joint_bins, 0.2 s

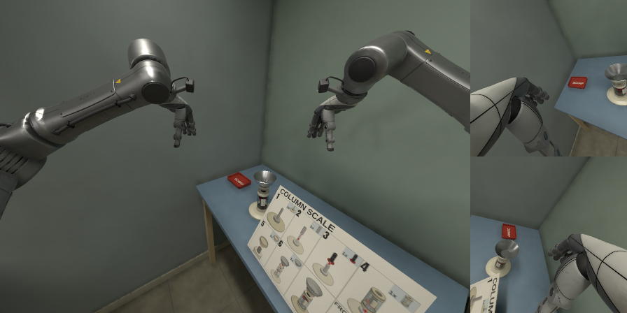R joints 89 65 -43 88 -104 97 -140, 647 -231 473, 0 0 -100, 100 0 0, 104, tips 9 -10 133, 25 112 135, 7 113 135, -11 113 131. L joints 89 64 -47 112 77 -99 65, 643 207 472, 0 0 -100, -100 0 0, 104, tips 9 10 133, 25 -112 135, 6 -113 135, -11 -113 131. Torso joints 760. Base. Head 4 25. Camera 149 7 641, 90 6 -43, 7 -100 0

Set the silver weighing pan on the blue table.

128 128 128 128 128 128 128 255 128 128 128 128 128 128 128 128 128 128 128 128 128 128 128 128 128 128 128 255 128 128 128 128 128 128 128 128 128 128 128 128 128 164 159 128 128 128
